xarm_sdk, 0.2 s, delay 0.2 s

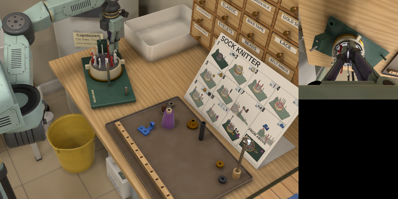R 671 381 131, 0 0 -100, 28 -96 0, 3. Base. Camera 195 -811 1016, 35 64 -68, 88 -47 2
arm.set_servo_cartesian([671.3, 381.5, 131.1, -179.8, 0.1, 16.3])
arm.set_gripper_position(23)
base.move(0.0, 0.0, 0.0)

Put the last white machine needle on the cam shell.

arm.set_servo_cartesian([670.7, 381.8, 131.0, -179.8, 0.1, 16.3])
arm.set_gripper_position(129)
